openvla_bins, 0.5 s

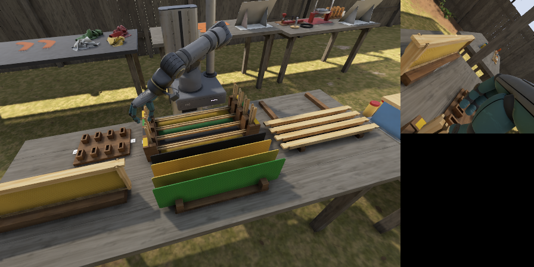R -204 -51 658, -12 74 67, -94 14 -32, 25, tips 13 21 105, 18 58 105, 4 58 105. Base. Camera 613, -3 -72 -69

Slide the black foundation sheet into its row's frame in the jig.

131 133 116 127 80 78 77 128 128 128 128 128 128 128 128 128 128 128 128
